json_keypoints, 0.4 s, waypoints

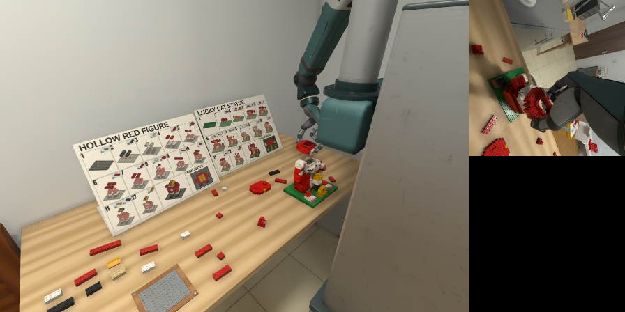R 257 404 181, -43 12 -89, 15 -97 -21, 37, tips 15 11 125, 16 80 125, 6 45 63. Base. Camera -429 40 533, 59 66 -47, 74 -68 -3
{"arm": {"points": [308.8, 388.6, 287.8, 252.3, 430.9, 186.7, 261.0, 376.3, 174.8], "thumb": [15.5, 10.7, 124.5], "index": [15.6, 79.8, 125.1], "middle": [6.5, 44.8, 63.1]}, "base": [0.0, 0.0, 0.000]}

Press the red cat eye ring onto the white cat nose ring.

{"arm": {"points": [288.4, 380.7, 265.4, 250.1, 404.0, 152.1, 248.1, 362.9, 151.9], "thumb": [16.5, 29.4, 122.5], "index": [17.0, 61.9, 122.6]}}
